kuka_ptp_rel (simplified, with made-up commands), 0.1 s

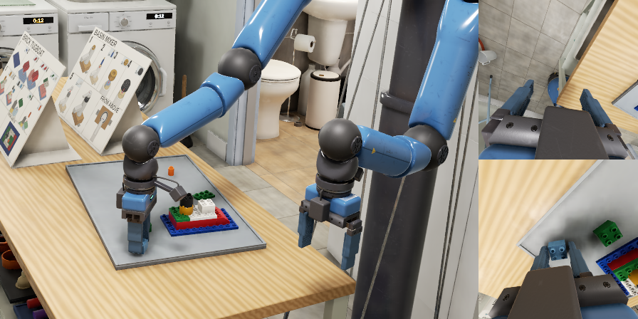R joints -6 39 39 0 -78 60, 639 -154 30, 0 0 -100, -81 -59 0, 40. L joints 2 11 101 0 -113 -2, 496 229 130, 0 0 -100, 0 -100 0, 94. Torso joints 769. Base. Camera 1514 973 808, -67 -65 -38, -71 70 7

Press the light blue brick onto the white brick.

R: GRIP(20.3)
